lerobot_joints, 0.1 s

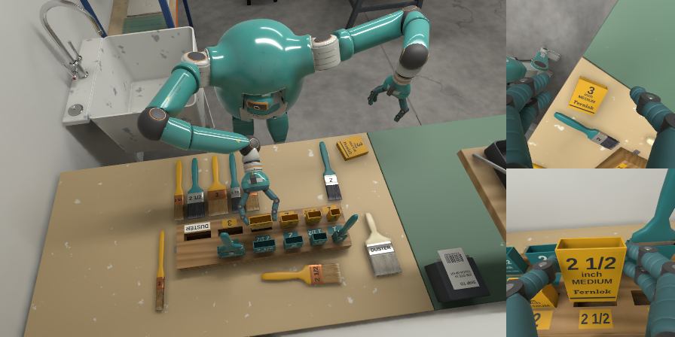R joints 127 52 -108 122 20 -81 -150, 617 -76 147, 94 2 -33, 2 -100 -3, 66, tips 0 -41 146, 12 43 147, -12 42 147. L joints 137 132 -92 133 -69 104 62, 279 427 176, -1 0 -100, 85 52 -1, 92, tips 0 55 146, 12 -54 147, -12 -54 147. Torso joints 397. Base. Camera 904 -93 1010, -48 2 -88, 12 99 -5
{"right_j1.pos": 126.7, "right_j2.pos": 52.3, "right_j3.pos": -107.7, "right_j4.pos": 121.8, "right_j5.pos": 20.1, "right_j6.pos": -81.1, "right_j7.pos": -149.9, "right_grip.pos": 53, "right_thumb_x.pos": 0.0, "right_thumb_y.pos": -41.1, "right_thumb_z.pos": 145.8, "right_index_x.pos": 11.5, "right_index_y.pos": 42.5, "right_index_z.pos": 146.5, "right_middle_x.pos": -11.5, "right_middle_y.pos": 42.0, "right_middle_z.pos": 146.8, "left_j1.pos": 137.2, "left_j2.pos": 132.3, "left_j3.pos": -91.6, "left_j4.pos": 132.7, "left_j5.pos": -69.2, "left_j6.pos": 104.0, "left_j7.pos": 61.7, "left_grip.pos": 73, "left_thumb_x.pos": 0.0, "left_thumb_y.pos": 55.2, "left_thumb_z.pos": 145.5, "left_index_x.pos": 11.5, "left_index_y.pos": -54.2, "left_index_z.pos": 146.8, "left_middle_x.pos": -11.5, "left_middle_y.pos": -53.9, "left_middle_z.pos": 146.5, "t1.pos": 396.7, "forward.pos": 0.0, "left.pos": 0.0, "turn_left.pos": 0.0}

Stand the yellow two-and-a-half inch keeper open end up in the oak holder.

{"right_j1.pos": 125.4, "right_j2.pos": 51.7, "right_j3.pos": -108.0, "right_j4.pos": 121.5, "right_j5.pos": 19.4, "right_j6.pos": -81.5, "right_j7.pos": -148.7, "right_grip.pos": 41, "right_thumb_x.pos": 0.0, "right_thumb_y.pos": -36.2, "right_thumb_z.pos": 145.4, "right_index_x.pos": 11.5, "right_index_y.pos": 38.8, "right_index_z.pos": 147.0, "right_middle_x.pos": -11.5, "right_middle_y.pos": 37.1, "right_middle_z.pos": 146.5, "left_j1.pos": 137.2, "left_j2.pos": 132.3, "left_j3.pos": -91.6, "left_j4.pos": 132.7, "left_j5.pos": -69.1, "left_j6.pos": 104.0, "left_j7.pos": 61.7, "left_grip.pos": 73, "left_thumb_x.pos": 0.0, "left_thumb_y.pos": 55.4, "left_thumb_z.pos": 145.5, "left_index_x.pos": 11.5, "left_index_y.pos": -54.5, "left_index_z.pos": 146.8, "left_middle_x.pos": -11.5, "left_middle_y.pos": -54.2, "left_middle_z.pos": 146.5, "t1.pos": 396.7, "forward.pos": 0.0, "left.pos": 0.0, "turn_left.pos": 0.0}
